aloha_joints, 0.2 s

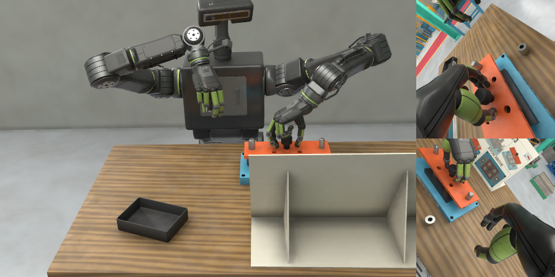R joints 117 27 -68 124 -87 95 -104, 323 -14 165, -1 -1 -100, 91 41 -1, 39, tips 15 20 124, 23 74 126, 6 74 125, -10 40 66, -21 39 60. L joints -38 123 49 106 144 -61 -61, 412 200 94, 12 -2 -99, 0 100 -2, 43, tips 15 -18 124, 24 -76 125, 6 -76 125, -10 -40 66, -21 -39 60. Torso joints 243. Base. Camera 1757 111 780, -89 -9 -44, -7 100 -6
[-0.669, 2.143, 0.862, 1.856, 2.517, -1.067, -1.060, 0.45, 0.015, -0.018, 0.124, 0.024, -0.076, 0.125, 0.006, -0.076, 0.125, -0.010, -0.040, 0.066, -0.021, -0.039, 0.060, 2.035, 0.476, -1.191, 2.163, -1.513, 1.657, -1.816, 0.41, 0.015, 0.020, 0.124, 0.023, 0.074, 0.126, 0.006, 0.074, 0.125, -0.010, 0.040, 0.066, -0.021, 0.039, 0.060, 0.243, 0.000, 0.000, 0.000]

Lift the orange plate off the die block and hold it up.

[-0.669, 2.144, 0.864, 1.855, 2.518, -1.067, -1.060, 0.39, 0.015, -0.023, 0.124, 0.024, -0.071, 0.125, 0.006, -0.071, 0.125, -0.010, -0.040, 0.065, -0.020, -0.039, 0.060, 2.035, 0.476, -1.191, 2.163, -1.513, 1.657, -1.816, 0.42, 0.015, 0.019, 0.124, 0.023, 0.074, 0.126, 0.006, 0.074, 0.125, -0.010, 0.040, 0.066, -0.021, 0.039, 0.060, 0.243, 0.000, 0.000, 0.000]
